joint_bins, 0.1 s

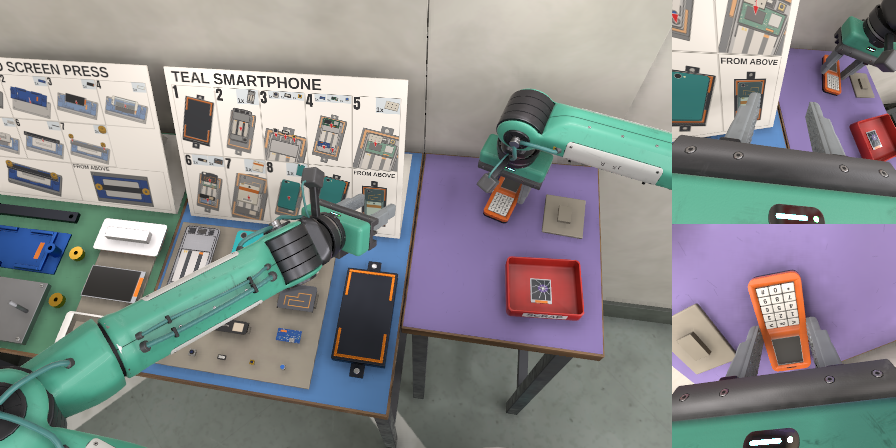R joints 84 18 -88 76 -96 89 -87, 670 -56 24, 0 -1 -100, 57 82 -1, 47. L joints 123 59 -133 122 63 -17 -126, 602 193 150, 60 -58 -56, -57 -80 22, 50. Torso joints 526. Base. Camera 150 190 937, 48 7 -88, -8 -99 -12

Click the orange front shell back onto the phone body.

127 128 128 128 128 127 128 86 128 128 128 128 128 128 128 115 128 128 128 128
